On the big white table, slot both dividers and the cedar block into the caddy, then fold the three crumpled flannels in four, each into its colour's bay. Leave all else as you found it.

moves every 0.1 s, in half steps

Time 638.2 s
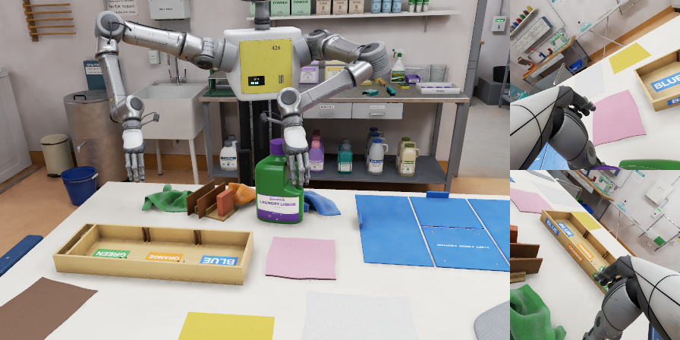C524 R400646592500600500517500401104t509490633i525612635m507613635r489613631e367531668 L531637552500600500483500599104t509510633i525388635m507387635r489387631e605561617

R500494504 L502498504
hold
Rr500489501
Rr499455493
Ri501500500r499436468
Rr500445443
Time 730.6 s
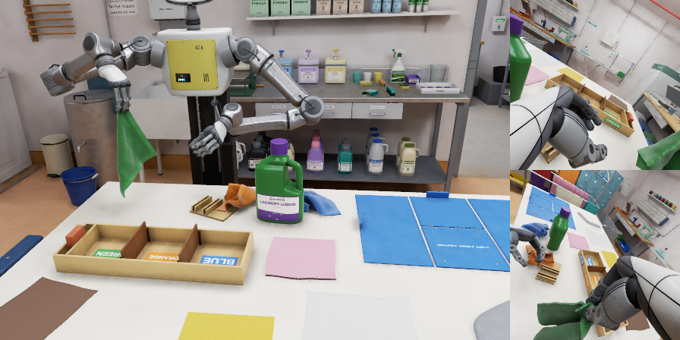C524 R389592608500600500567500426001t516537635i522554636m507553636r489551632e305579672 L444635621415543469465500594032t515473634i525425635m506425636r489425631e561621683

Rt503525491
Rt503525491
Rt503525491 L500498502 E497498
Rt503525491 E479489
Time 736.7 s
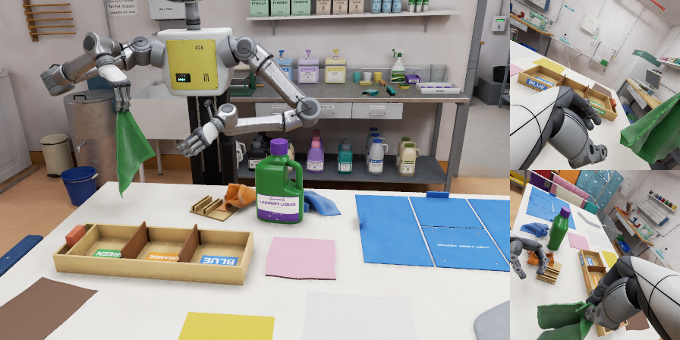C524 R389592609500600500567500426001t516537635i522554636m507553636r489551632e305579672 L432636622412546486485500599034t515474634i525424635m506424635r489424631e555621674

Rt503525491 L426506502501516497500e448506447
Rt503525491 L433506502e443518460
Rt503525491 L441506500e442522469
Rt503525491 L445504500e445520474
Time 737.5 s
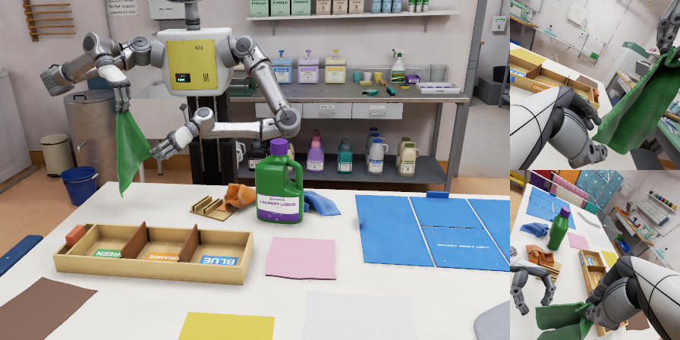C524 R388593608500600500567500426001t516537635i522554636m507553636r489551632e305579672 L406638621412547495494499600034t515474634i525424635m506424635r489424631e534628661

Rt503525491 L470498501
Rt503525491 L478496501t500498500r500501500
Rt503525491 L490498502t501495500i500504500m500504500r500505500
Rt503525491
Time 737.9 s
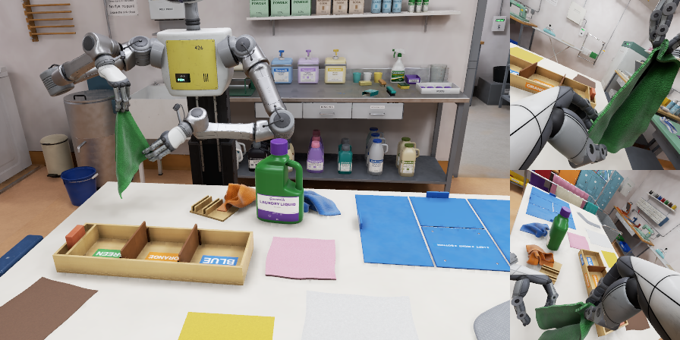C524 R388592608500600500567500426001t516537635i522554636m507553636r489551632e305579672 L400638621412547495494499600033t515473634i525425635m506424635r489424631e528629659

Rt503525491 Lt501495500i500504500r500505500
Rt503525491 Lt501496500i500504500m500504500r500505500
Rt503525491 Li500504500m500504500r500505500
Rt503525491 Lt501497500i500504500m500504500r500505500
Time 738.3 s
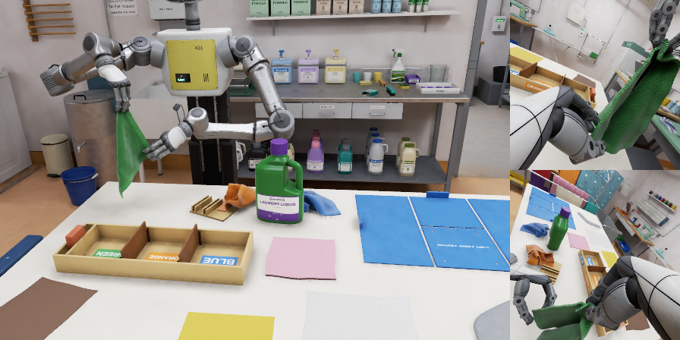C524 R388592608500600500567500426001t516537635i522554636m507553636r489551632e305579672 L400638621412547495494499600021t516467634i525431635m506430635r489432631e528629659

Rt503525491 Lt501496500i500504500m500504500r500505500
Rt503525491 Li500504500m500504500r500505500
Rt503525491 Lt501496500i500504500m500504500r500505500
Rt503525491 Lt501496500i500504500m500504500r500505500
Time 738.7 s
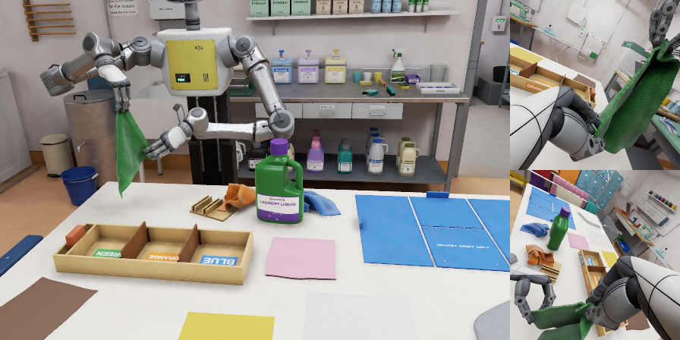C524 R388592608500600500567500426001t516537635i522554636m507553636r489551632e305579672 L400638621412547495494499600012t516463634i525435635m506435635r489438631e528629659

Rt503525491 Li500504500m500504500r500505500
Rt503525491 Lt501496500i500505500m500504500r500505500
Rt503525491 Li500505500m500504500r500505500
Rt503525491 Lt501496500i500505500m500504500r500505500
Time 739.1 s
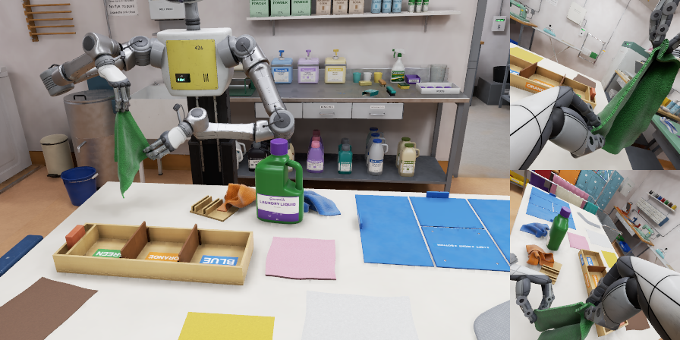C524 R388592608500600500567500426001t516537635i522554636m507553636r489551632e305579672 L400638621412547495494499600004t517459634i525440635m506439635r489443632e529629659

Rt503525491 Lt501496500i500505500m500504500r500505500
Rt503525491 Lt501495500i500506499m500505500
Rt503525491 Lt501494500i500507499m500505500
Rt503525491 Lt500498499i499507498m500506499
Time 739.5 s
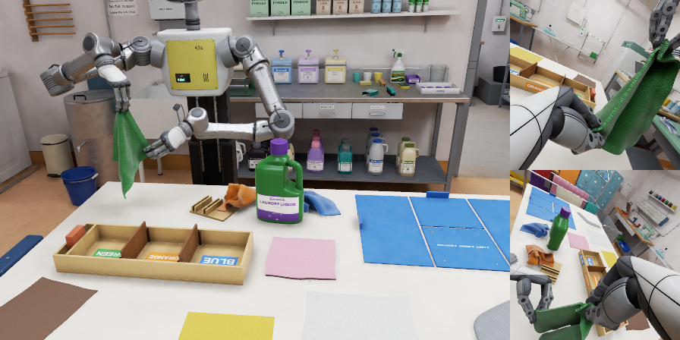C524 R388593608500600500567500426001t516537635i522554636m507553636r489551632e305579672 L400638621412547495494499600000t517459636i526443636m506443636r489449632e529629659

Rt503525491 Lt501493498i498505499m500502499
Rt503525491 Lt502484495i497509497m500505497
Rt503525491 Lt503475491i496512495m499506496
Rt503525491 Lt504471489i496514494m499508496
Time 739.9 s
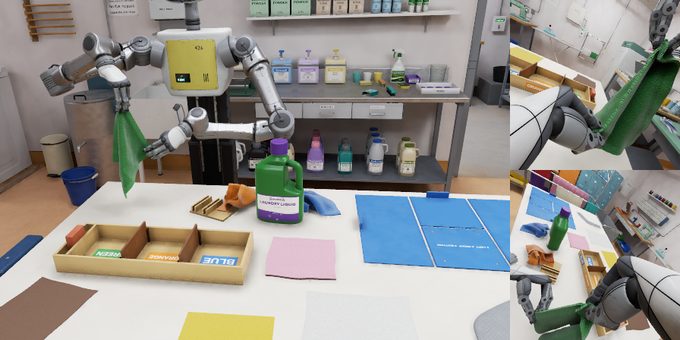C524 R388593608500600500567500426001t516537635i522554636m507553636r489551632e305579672 L400638621412547495494499600000t517459636i526444636m507444636r489449632e529629659

Rt503525491 Lt503472489i496515494
Rt503525491 Lt503473490
Rt503525491 Lt503474490
Rt503525491 Lt503473490
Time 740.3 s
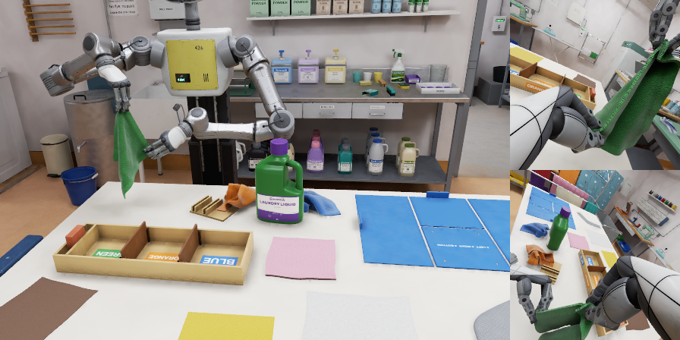C524 R388593608500600500567500426001t516537635i522554636m507553636r489551632e305579672 L400638621412547495494499600000t517458636i525443636m506444636r489449632e529629659

Rt503525491 Lt503473489
Rt503525491 Lt503473489
R503496501t503525491 Lt503473489
Rt503525491 L503498501t503473489
Rt503525491 Lt503473489
Rt503525491 Lt503473489
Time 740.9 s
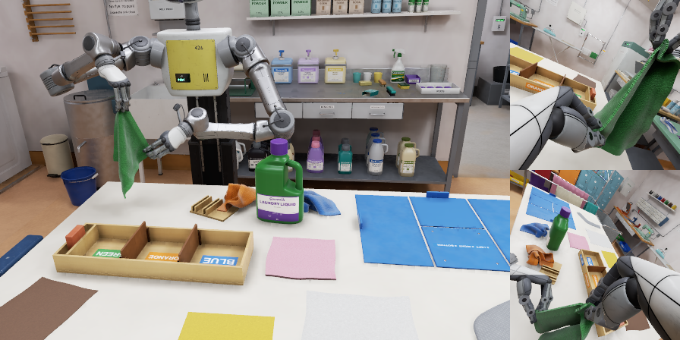C524 R389592608500600500567500426001t516537635i522554636m507553636r489551632e305579672 L400638621412547495494499600000t517458636i525443636m506444636r489449632e529629659

Rt503525491 Lt503473489
Rt503525491 Lt503473489
Rt503525491 Lt503473489
Rt503525491 Lt503473489
Rt503525491 Lt503473489
Rt503525491 Lt503473489
Rt503525491 Lt503473489
Rt503525491 Lt503473489
Rt503525491 Lt503473489
Rt503525491 Lt503473489
Rt503525491 Lt503473489e493526527
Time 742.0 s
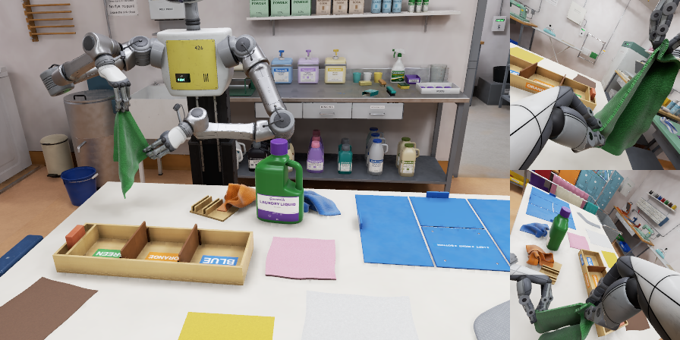C524 R389592608500600500567500426001t516537635i522554636m507553636r489551632e305579672 L400638621412547495494499600000t517458636i525443636m506444636r489449632e529629659

Rt503525491 Lt503473489e482556558
Rt503525491 Lt503473489e471570577
Rt503525491 Lt503473489e464568580
Rt503525491 Lt503473489e455562581
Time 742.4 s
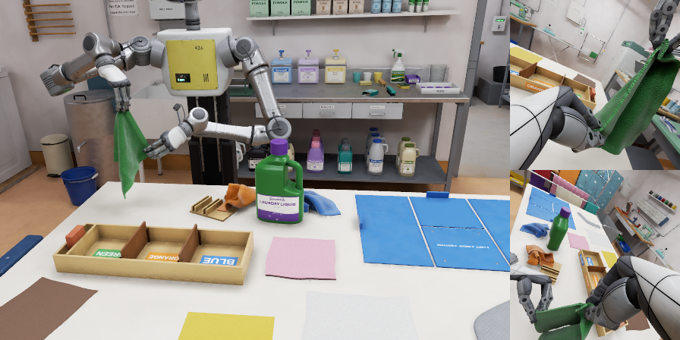C524 R389592608500600500567500426001t516537635i522554636m507553636r489551632e305579672 L400638621412547496494499600000t517458636i525443636m506444636r489449632e524641673

Rt503525491 Lt503473489e455552575
Rt503525491 Lt503473489
Rt503525491 L503500503t503473489
Rt503525491 Lt503473489
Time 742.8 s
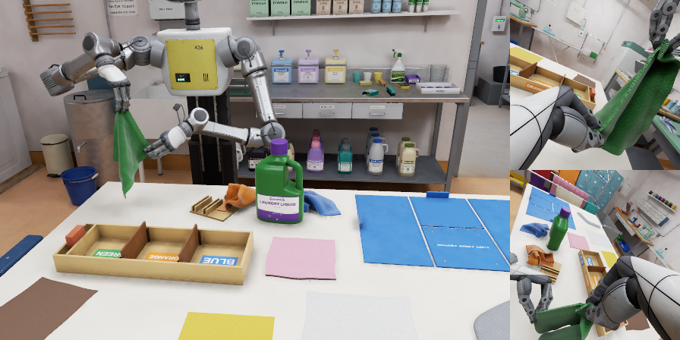C524 R388592608500600500567500426001t516537635i522554636m507553636r489551632e305579672 L400638621412547495494499600000t517458636i525443636m506444636r489449632e518648683

Rt503525491 Lt503473489
R503496503t503525491 L501498502t503473489
Rt503525491 Lt503473489
Rt503525491 Lt503473489
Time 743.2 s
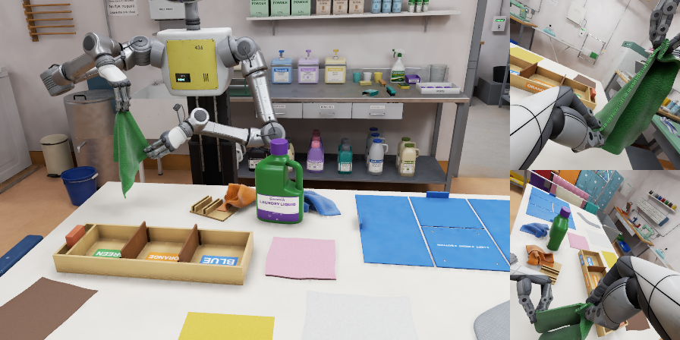C524 R389592608500600500567500426001t516537635i522554636m507553636r489551632e305579672 L400638621412547495494499600000t517458636i525443636m506444636r489449632e518648683

Rt503525491 Lt503473489
Rt503525491 Lt503473489
R497500503500504500500t503525491 L503494501496502495500t503473489
R489504505500512500500t503525491 L505486498489506490500t503473489
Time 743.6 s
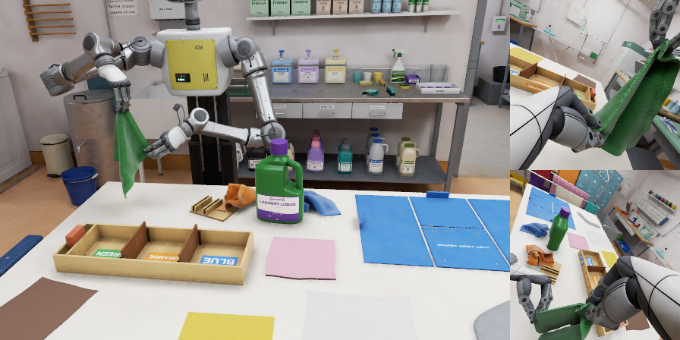C524 R388592608500600500566500425001t516537635i522554636m507553636r489551632e305579672 L400638621412548495494500600000t517458636i525443636m506444636r489449632e518647682

R474512510499522498500t503525491 L507474492481512482500t503473489
R460520514498534496500t503525491 L510462489475520474500t503473489
R450528516498542495500t503525491 L511450486470526467500t503473489
R444534516499544492500t503525491 L512442484467528465500t503473489
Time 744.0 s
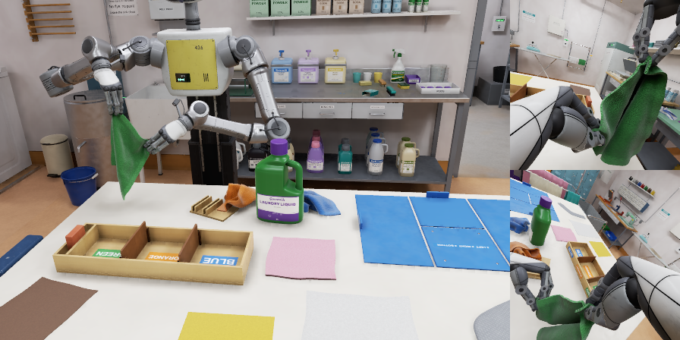C524 R381597610503600499548498413001t516537635i522554636m507553636r489551632e300582679 L402632618421561496508517598000t517458636i525443636m506444636r489449632e524638668

R446540517498546490500t503525491 L512438482468532464500t503473489
R449544518499546487500t503525491 L507434481470534463500t503473489
R454548519498546486500t503525491 L501428482472536462500t503473489
R460552518499546483500t503525491 L494426483473538464500t503473489e507348398
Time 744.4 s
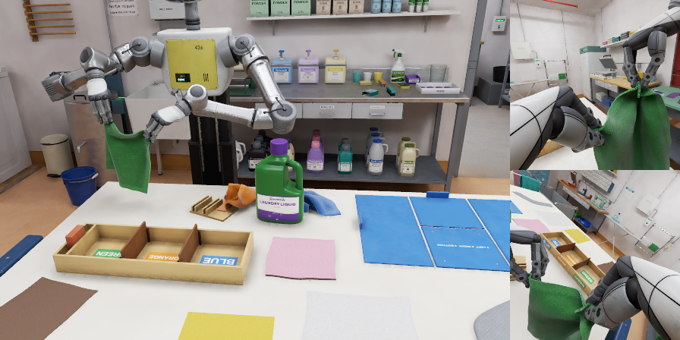C524 R371604613510599496521494402001t516537635i522554636m507553636r489551632e295590693 L404622615437577497533531589000t517458636i525443636m506445636r489449632e529614646

R468552517499546478500t503525491 L485424485477540464500t503474489
R478550514500546476500t503525491 L476428486479542463500t503474489
R484546514501544473500t503525491 L468432488482542464500t503474489
R490544511501540469500t503525491 L465436490484544465500t503474490
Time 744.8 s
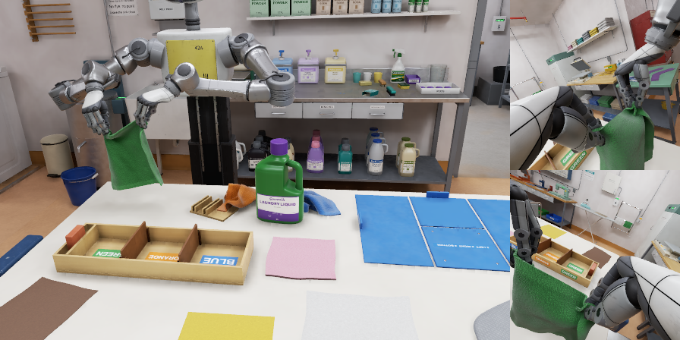C524 R365616616526596490483494402001t516537635i522554636m507553636r489551632e295602703 L400606611461592498568530567000t517458635i525444636m506445636r489449632e525582629

R492540510498534466500t503525491 L461440491488544464500t503473490
R493536508497528464500t503525491 L460444494490544463500t503473490
R494532507493518466500t503525491 L459448496493544466500t503474490
R494530505492510467500t503525491 L463452497496542467500t503474489
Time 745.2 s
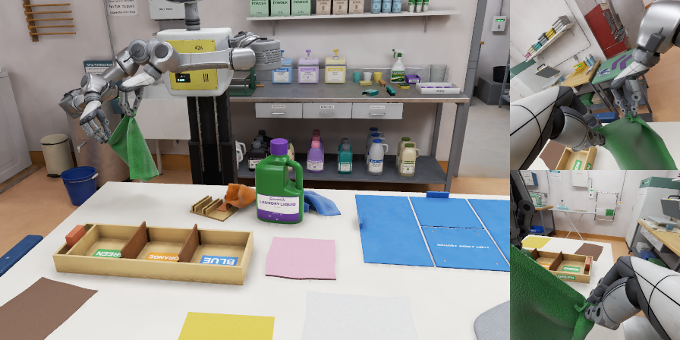C524 R364624616547586481464499407001t516537635i522555636m507553636r489551632e299615716 L392596609485599499591514539000t517457636i525443636m506445636r489449632e512551623

R494526505490506474500t503525491 L471460500497534475500t503474489
R495520504491504480500t503525491 L481470502499524483500t503474489
R500512504495500489500t503525491 L494482501500514491500t503474489
Rt503525491 Lt503474489
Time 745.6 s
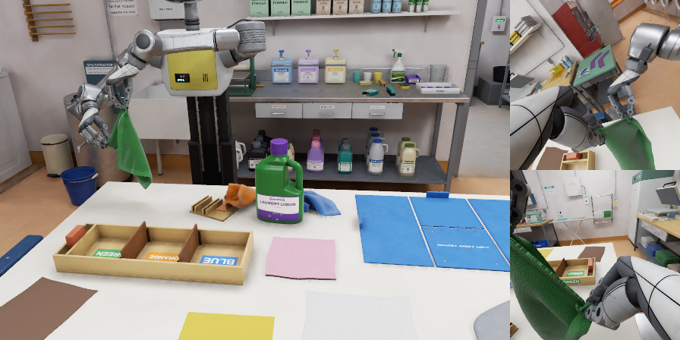C524 R363627617559576475461500408001t516537635i522555636m507553637r489551632e301621725 L388590609499600500598501521000t517457635i525442637m506445636r489449632e501539623

Rt503525491 Lt503474489
Rt503525491 Lt503474489
Rt503525491 Lt503474489
Rt503525491 Lt503474489
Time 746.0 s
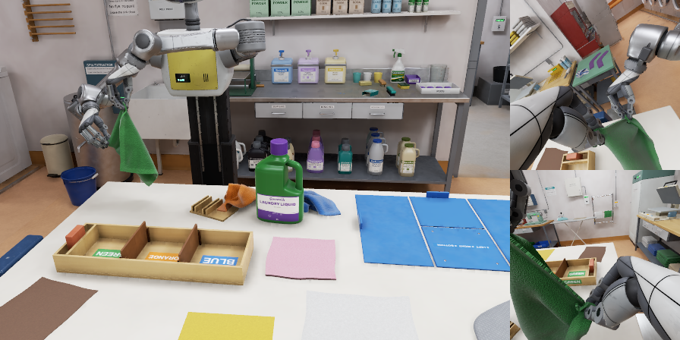C524 R363627617560576475461500408001t516537635i522555636m507553637r489551632e301621726 L388590608500600500598500521000t517456635i525442637m506445636r489449632e501539623

Rt503525491 Lt503474489
Rt503525491 Lt503474489
R503502501501500502500t503525491 Lt503474489
Rt503525491 Lt503474489
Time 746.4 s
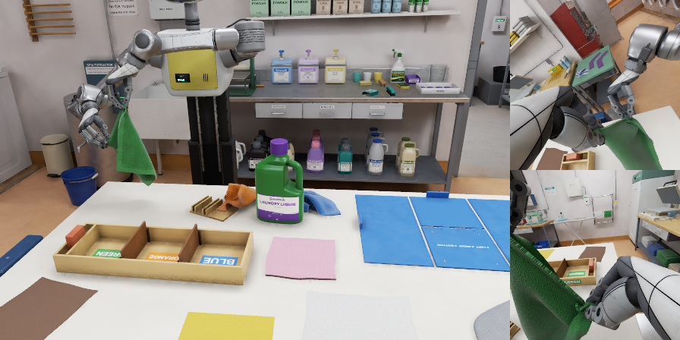C524 R363627617560576475461500408001t516537635i522555636m507553637r489551632e301622726 L388590608500600500598500521000t517456635i525442637m506445636r489449632e501539623

Rt503525491 Lt503474489
Rt502518494i501492497m500497497r500505500 Lt503474489
Rt500503498i503507501m500510499r500511500 Lt503474489
Rt499491499i502513499m500517499r500521501 Lt503474489
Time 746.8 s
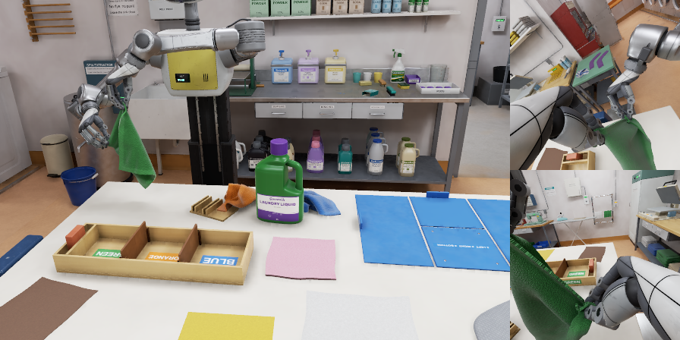C524 R363627617560576475461500408001t516538635i524555636m507555637r489553631e301622726 L388590608500600500598500521000t517457635i525442637m506445636r489449632e501539623

Rt498488499i500519499r500516500 Lt503474489
Rt498487500i500517498m500514499r500509499 Lt503474489
Rt499494500i500509500m500507499r500506499 Lt503474489
Rt500499501m500504500 Lt503474489
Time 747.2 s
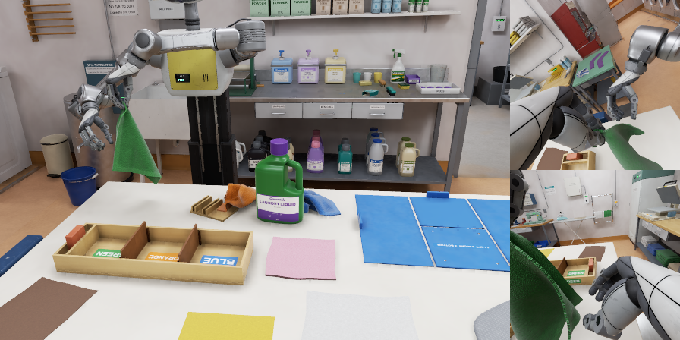C524 R363628617559576475461500408032t515526634i525576635m507574635r489572631e301622726 L388590608499600500598501521000t517457635i525443637m506445636r489449632e501539623

Ri500499501 Lt503474489
L503498503t503474489
R502496504 Lt503474489
Lt503474489
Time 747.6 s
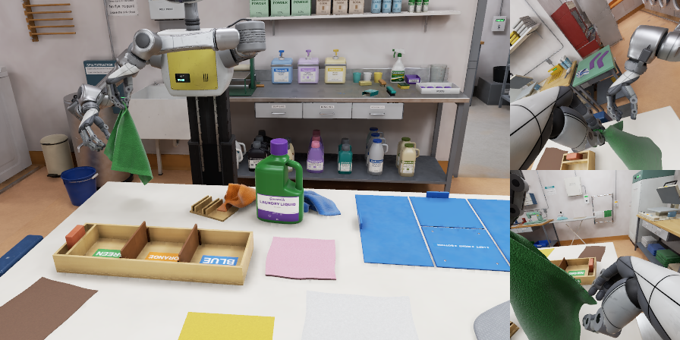C524 R363627617559577475461500408032t515527635i525575636m507575635r489575631e301621726 L388590608499600500598500521000t517457635i525443637m506445636r489449632e501539623

R501496502 Lt503474489
R501496502 Lt503474489
R499494503 Lt503474489
R496494506 Lt503474489
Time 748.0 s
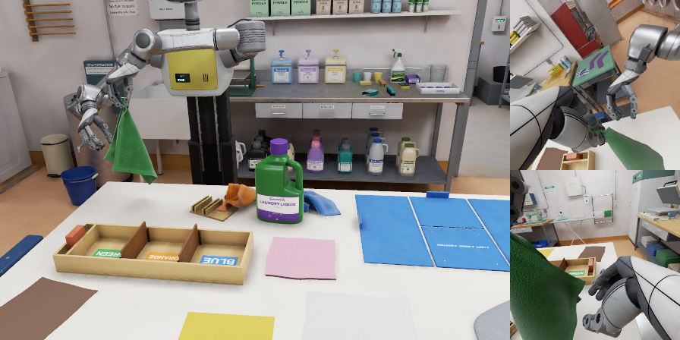C524 R362627617559577475461500408032t515527635i525575636m507575635r489575631e301621726 L388590608499600500598500521000t517457635i525443637m506445636r489449632e501539623

R493492508498502496500 Lt503474489
R479488512495504494500e492492526 L503498503500504500500t503474489
R466484517493506490500 L503498503500506500500t503474490
R453488528491510484500 L502498504500512500500t503474490
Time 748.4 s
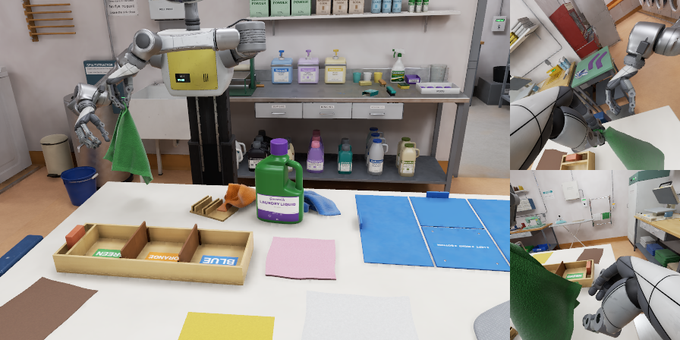C524 R359625618561574473460500409032t515527635i525575636m507575635r489575631e299619732 L388590608500600500598500519000t517457635i525443637m506445636r489449632e501539623

R448496535488512479500 L502498504500520500500t503474489
R446516546486514473500 L503498503500532500500t503474489
R449534553483516472500 L503496503500542500500t503474489
R453544556483518472500 L503498501500546500500t503474489
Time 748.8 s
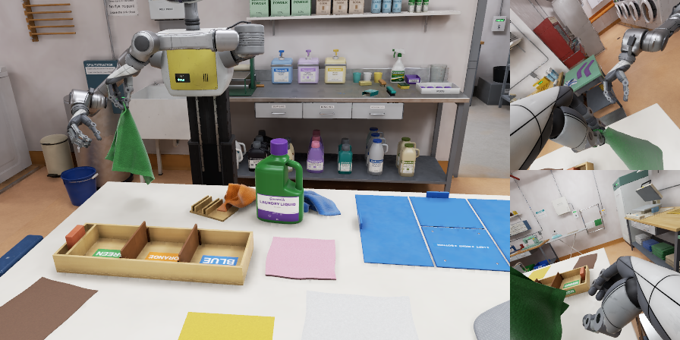C524 R347627627570559459450499413032t515527635i525575636m507575635r489575631e303623753 L388590608500600500600500498000t517457635i525443637m506445636r489449632e500542623

R458546554486518473500 L503498501500546500500t503474489
R469540544488514479500 L503498501500538500500t503474489
R479528531491508484500 L503498501500526500500t503474489
R489512516 L503498503500514500500t503474489
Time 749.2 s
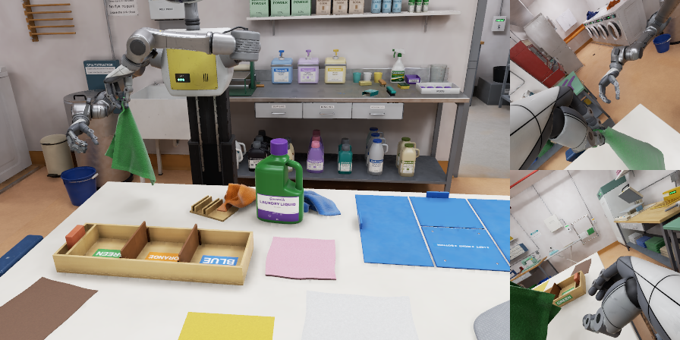C524 R339635635573543448442500418032t515527635i525575636m507575635r489575631e313627770 L388590608500600500596500471000t517457635i525443637m506445636r489449632e496546622

R498502505499502498500 Lt503474489
Lt503474489
Lt503474489
R503498503 Lt503474489
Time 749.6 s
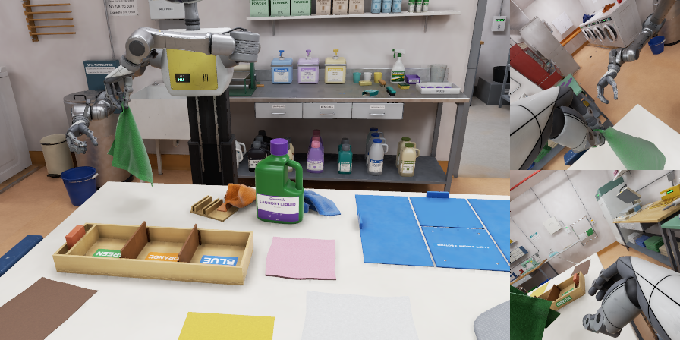C524 R339635636573542447441500419032t515527635i525575636m507575635r489575631e314627771 L388590608500600501595500469000t517457635i525443637m506445636r489449632e495546622

Lt503474489
L503498501t503474489
R503498503 L504498500t503474489
Lt503474489
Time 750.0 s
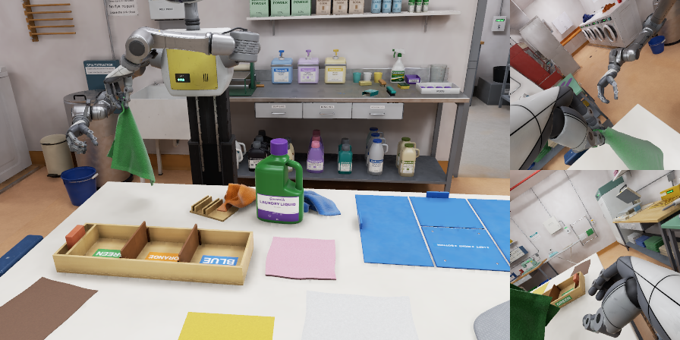C524 R339635636573543447441500419032t515527635i525575636m507575635r489575631e314627771 L388590608500600500595500469000t517457635i525443637m506445636r489449632e495546622

Lt503474489
Lt503474489
Lt503474489
Lt503474489
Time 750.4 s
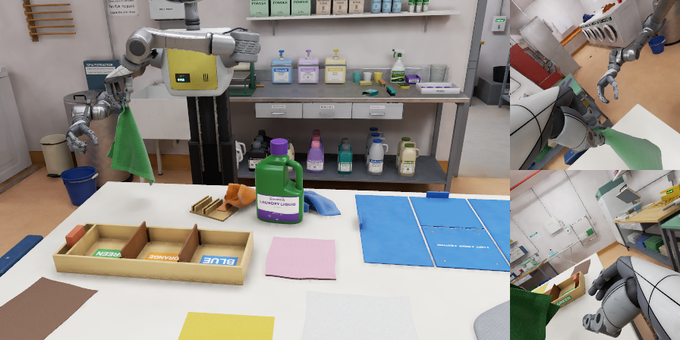C524 R339635636573543447441500419032t515527635i525575636m507575635r489575631e314627771 L388590608500600500595500469000t517457635i525443637m506445636r489449632e496546622

Lt503474489
R503498501e519520494 Lt503474489
Re545546488 Lt503474489
Re567564483 Lt503474489
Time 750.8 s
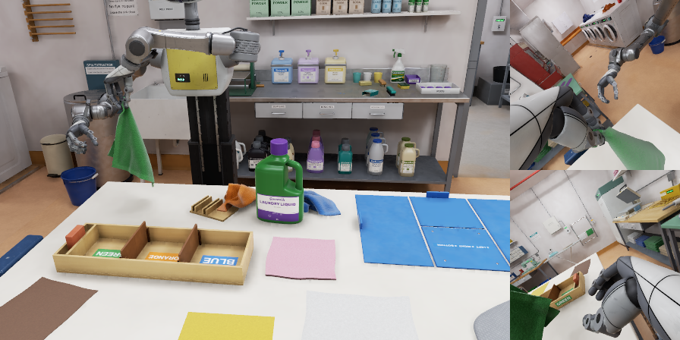C524 R339635636573542447441500419032t515527635i525575636m507575635r489575631e318631771 L388590608500600500595500469000t517457635i525443637m506445636r489449632e496546622

Re578568474 Lt503474489
Re586568466 Lt503474489
R503498501e590566457 Lt503474489
Re594562447 Lt503474489
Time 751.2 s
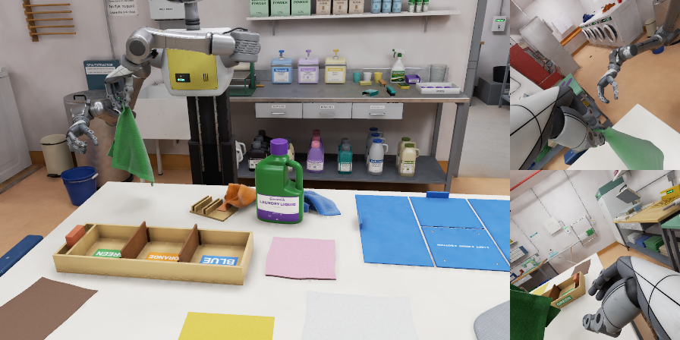C524 R339635636573542447441500419032t515527635i525575636m507575635r489575631e335645765 L388590608500600500595500469000t517457635i525443637m506445636r489449632e496546622

R503496501e596556440 Lt503474489
Re596548431 Lt503474489
Re595540424 Lt503474489
Re565524445 Lt503474489
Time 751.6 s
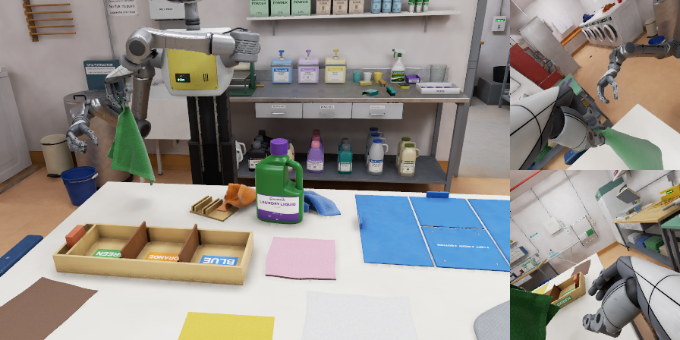C524 R339635636573542447441500419032t515527635i525575636m507575635r489575631e356655752 L388590608500600500595500469000t517457635i525443637m506445636r489449632e495546622

Lt503474489
Lt503474489
Lt503474489
Lt503474489
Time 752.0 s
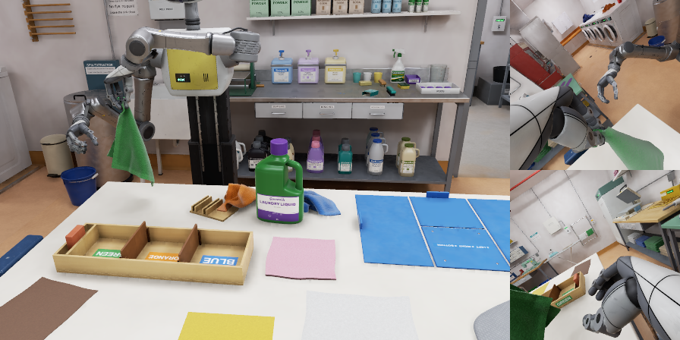C524 R339635636573542447441500419032t515527635i525575636m507575635r489575631e359656749 L388590608500600500595500469000t517457635i525443637m506445636r489449632e495546622

Lt503474489
Lt503474489
Lt503474489
Lt503474489
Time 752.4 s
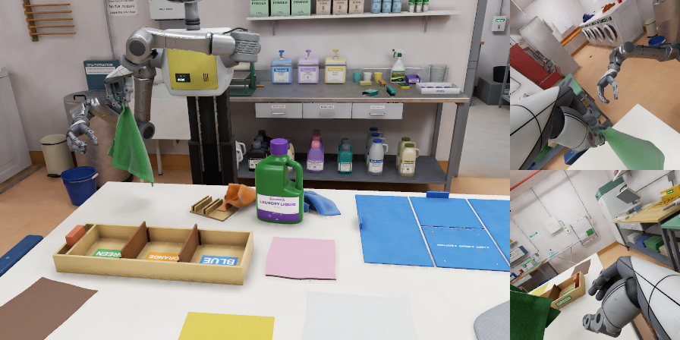C524 R339635636573543447441500419032t515527635i525575636m507575635r489575631e359656749 L388590608500600500595500469000t517457635i525443637m506445636r489449632e495546622

Lt503474489
Lt503474489
Lt503474489
Lt503474489
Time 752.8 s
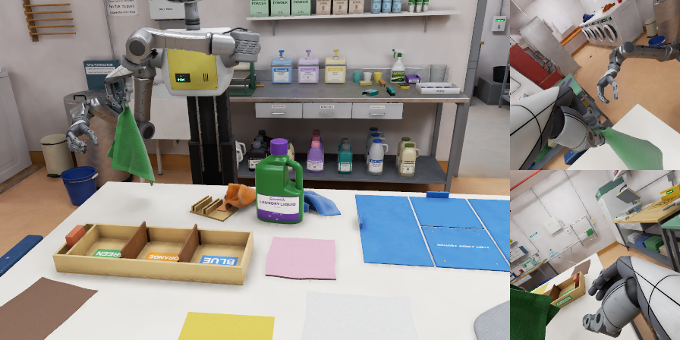C524 R339635636573543447441500419032t515527635i525575636m507575635r489575631e359656749 L388590608500600500595500469000t517457635i525443637m506445636r489449632e495546622

Lt503474489
Lt503474489
Lt503474489
Lt503474489
